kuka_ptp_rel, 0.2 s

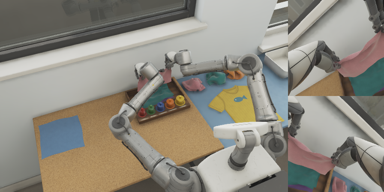R joints 119 40 -117 86 74 -44 84, 824 -65 244, 20 0 -98, 98 1 20, 0, tips 17 44 133, 26 53 135, 3 49 134, -11 49 131. L joints 82 41 -59 87 47 -78 62, 823 112 223, 20 0 -98, -98 0 -20, 0, tips 17 -40 135, 25 -53 135, 9 -54 137, -12 -51 132. Torso joints 562. Base. Camera -309 536 1338, 64 -24 -73, -37 -93 -2

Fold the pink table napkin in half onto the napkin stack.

R: PTP_REL {A1 -1.22, A2 -1.29, A3 0.36, A4 -3.19, A5 0.23, A6 0.63, A7 -1.52}
L: PTP_REL {A1 0.09, A2 -1.08, A3 -0.25, A4 -3.15, A5 -0.70, A6 2.09, A7 -1.22}
L: GRIP(0.6)
